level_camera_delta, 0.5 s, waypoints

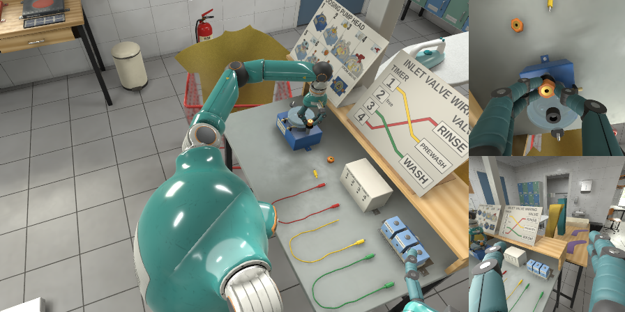R 404 622 220, 66 7 74, 75 -4 -66, 126, tips 0 -75 146, 12 74 147, -12 74 147. L 298 907 957, 0 100 0, -99 0 -11, 17, tips 0 18 145, 12 -15 146, -12 -17 146. Base. Camera 1050, -1 76 65, 100 1 0

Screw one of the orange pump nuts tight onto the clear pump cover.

R501500500 L501503500500475500508t500505500i500495500m500495500 B500500500
